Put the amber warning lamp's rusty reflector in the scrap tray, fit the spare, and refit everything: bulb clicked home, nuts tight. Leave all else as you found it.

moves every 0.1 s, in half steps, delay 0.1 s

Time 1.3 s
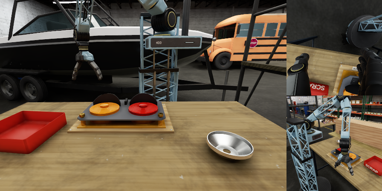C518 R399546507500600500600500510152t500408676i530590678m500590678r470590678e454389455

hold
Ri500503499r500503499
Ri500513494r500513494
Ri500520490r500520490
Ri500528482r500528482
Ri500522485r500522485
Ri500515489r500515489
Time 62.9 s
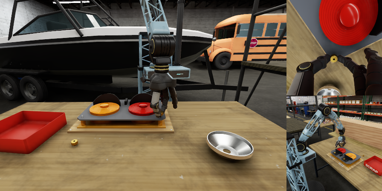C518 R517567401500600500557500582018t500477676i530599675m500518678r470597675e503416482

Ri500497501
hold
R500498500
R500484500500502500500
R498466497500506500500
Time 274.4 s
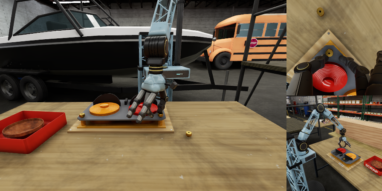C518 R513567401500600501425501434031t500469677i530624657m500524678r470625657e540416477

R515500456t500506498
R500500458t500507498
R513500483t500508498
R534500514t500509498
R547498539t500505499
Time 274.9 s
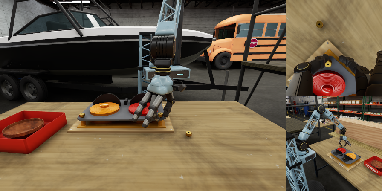C518 R518568394500600500425500434028t500473676i530624657m500525678r470625657e543419474

R539498546t500500501
R504500530t500498501
R472500512t500497501
R462502514m500499500
R467500527
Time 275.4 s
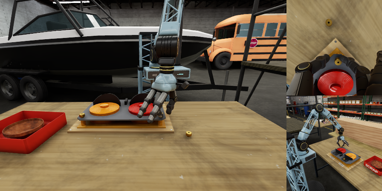C518 R521567400500600499425499434030t500474676i530624657m500527678r470625657e545415478

R487500540m500496500
R497502542m500494499
R484500519m500492499
R464500487m500491498
R452500459m500497499
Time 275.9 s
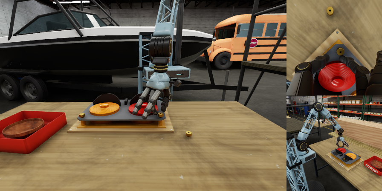C518 R516567407500600499425499434028t500473676i530624657m500525678r470625657e542412482

R461502454m500501500
R496500470
R529500490
R542498484
R535500469t500503499m500501500
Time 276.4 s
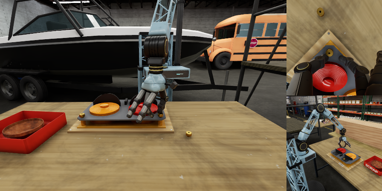C518 R513567401500600501425501434031t500469677i530624657m500524678r470625657e540416477

R514502457t500505498
R502500457t500507498
R514502480t500509498
R532500511t500509498
R530498519t500504499
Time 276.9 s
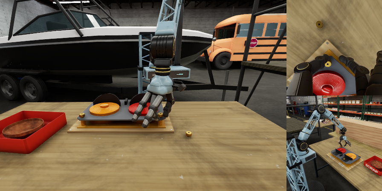C518 R518568393500600500425500434028t500473676i530624657m500525678r470625657e543419473

Rt500499500
hold
hold
R519498524t500498501
R529500541
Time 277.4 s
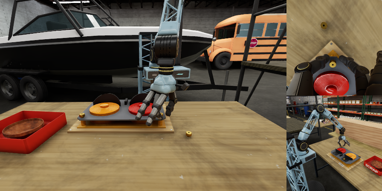C518 R521567396500600500425500434027t500474675i530624657m500525678r470625657e545418475

R507498531
R474500511
R461502512
R464500529
R484500543
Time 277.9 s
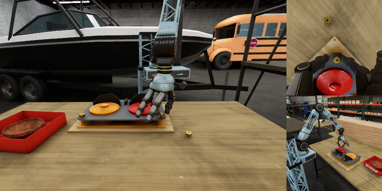C518 R519567401500600499425500434032t500473676i530624657m500529679r470625657e544415479

R493502544m500494499
R484500516m500492498
R472502484m500490498
R486502462m500497499
R514502461502494499500m500501500
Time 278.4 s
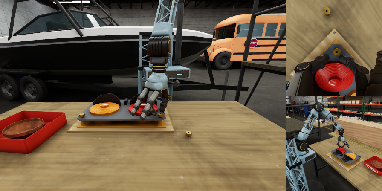C518 R514568405500600500425500434027t500472676i530624657m500523678r470625657e541413480

R521498476500458500500
R508498490498422501500
R496498500498404501500e464494505
R498500501500400500500
R503500501500400500500
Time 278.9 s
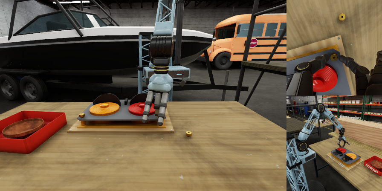C518 R517567400500600500473500404029t500472676i530624657m500525678r470625657e537415478

R499498498500402500500
R498498501500430500500
R500500500500470500500
hold
hold
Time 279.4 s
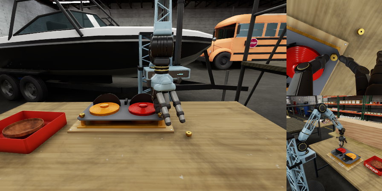C518 R517567400500600500532500405029t500472676i530624657m500525678r470625657e528414479

R501504502500504500500t500501500
R501508502500506500500t500505500m500497501
R501506502500506500500m500496501
R500502500500506500500t500505500m500496500
R500498500500506500500t500505500m500494500
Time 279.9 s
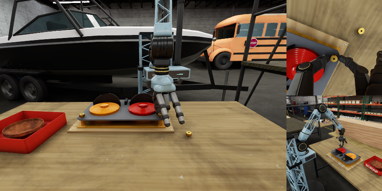C518 R517569400500600500529500404023t500476676i530624657m500522679r470625657e528414479

R500500500500508500500t500504498i500499501m500494497r500499501
R500500500500518500500t500510496i500493506m500485494r500494505
R500500500500530500500t500516493m500476489r500493506
R502498499500536500500t500516493i500492506m500476489r500492506
R500498500500538500500t500517493i500492506m500475489r500492506
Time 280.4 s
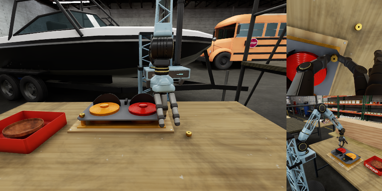C518 R517569401500600500512500401017t500478675i530619662m500519677r470619661e530414478

R500498500500536500500i500492506r500492506
R500498500500536500500i500492505r500492505
R500498500500538500500i500492505r500492505
R500498500500538500500i500492505r500492505
R500498500500538500500i500492505r500492505
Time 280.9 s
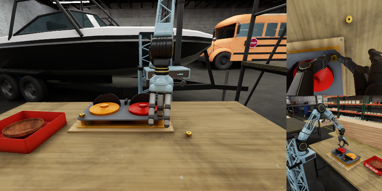C518 R517569401500600500478500403017t500478675i530607670m500519677r470608669e534415478

R500498500500536500500i500492505r500492505
R500498500500528500500i500493503r500491504
R500498500500518500500
R500498500500514500500
R500500500500496500500i500497501r500498501
